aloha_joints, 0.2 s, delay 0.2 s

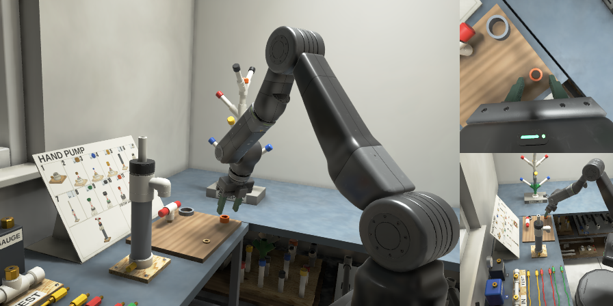R joints 8 53 78 0 28 0, 673 -156 65, 34 -5 -94, -15 -99 0, 52. Torso joints 470. Base. Camera -146 614 476, 72 -67 -20, -67 -74 6
[0.147, 0.922, 1.367, 0.007, 0.496, -0.003, 0.47, 0.470, 0.000, 0.000, 0.000]

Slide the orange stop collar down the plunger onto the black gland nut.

[0.143, 0.951, 1.354, 0.001, 0.477, 0.000, 0.47, 0.470, 0.000, 0.000, 0.000]
